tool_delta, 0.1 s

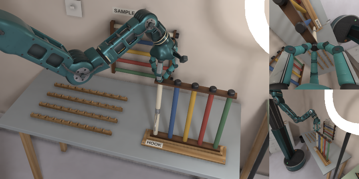R 114 687 900, 0 100 0, -97 0 -22, 19, tips 0 -17 153, 16 9 153, -16 9 153. Base. Camera 1759, 1 64 76, 100 -2 0

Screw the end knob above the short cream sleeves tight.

R499501502499500546484t500505497i492496496m507496496 B500500500
